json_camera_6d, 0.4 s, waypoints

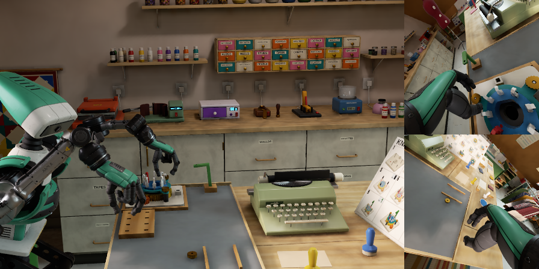R -198 194 1353, 1 97 24, 100 1 -9, 30, tips 15 24 124, 24 69 125, 7 69 125, -10 40 66, -21 39 60. L -139 144 2003, 3 97 23, -95 10 -31, 39, tips 20 -17 124, 24 -72 125, 7 -71 125, -10 -40 65, -22 -39 60. Base. Camera 701, -2 -97 -23
{"right": {"position": [-0.198, 0.194, 1.353], "rotation": [0.089, -0.237, 0.967, 0.996, 0.014, -0.088], "gripper": 0.030, "thumb": [0.015, 0.024, 0.124], "index": [0.024, 0.069, 0.125], "middle": [0.007, 0.069, 0.125], "ring": [-0.010, 0.040, 0.066], "little": [-0.021, 0.039, 0.060]}, "left": {"position": [-0.139, 0.144, 2.003], "rotation": [0.324, 0.206, -0.923, -0.946, 0.099, -0.310], "gripper": 0.039, "thumb": [0.020, -0.017, 0.124], "index": [0.024, -0.072, 0.125], "middle": [0.007, -0.071, 0.125], "ring": [-0.010, -0.040, 0.065], "little": [-0.022, -0.039, 0.060]}, "base": [0.000, 0.000, 0.000]}

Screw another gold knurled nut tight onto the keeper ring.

{"right": {"position": [-0.198, 0.194, 1.352], "rotation": [0.089, -0.237, 0.967, 0.996, 0.014, -0.088], "gripper": 0.029, "thumb": [0.015, 0.024, 0.124], "index": [0.024, 0.069, 0.125], "middle": [0.007, 0.069, 0.125], "ring": [-0.010, 0.041, 0.066], "little": [-0.021, 0.039, 0.060]}, "left": {"position": [-0.143, 0.144, 2.004], "rotation": [0.404, 0.208, -0.891, -0.914, 0.115, -0.388], "gripper": 0.035, "thumb": [0.015, -0.022, 0.124], "index": [0.024, -0.071, 0.125], "middle": [0.007, -0.071, 0.125], "ring": [-0.010, -0.040, 0.066], "little": [-0.021, -0.039, 0.060]}, "base": [0.000, 0.000, 0.000]}
